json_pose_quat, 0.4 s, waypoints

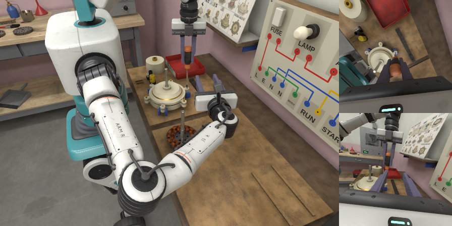R 425 -175 209, 28 96 -6, 96 -28 1, 55. L 423 -11 207, 0 0 -100, 92 -39 0, 29. Base. Camera 68 -761 649, 25 70 -67, 94 -35 -2
{"right": {"position": [0.425, -0.175, 0.209], "rotation": [0.408, -0.581, -0.438, -0.552], "gripper": 0.055}, "left": {"position": [0.423, -0.011, 0.207], "rotation": [0.003, 0.833, 0.553, 0.000], "gripper": 0.029}, "base": [0.000, 0.000, 0.000]}

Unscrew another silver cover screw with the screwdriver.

{"left": {"position": [0.422, -0.010, 0.208], "rotation": [0.002, 0.985, 0.171, 0.002], "gripper": 0.000}}
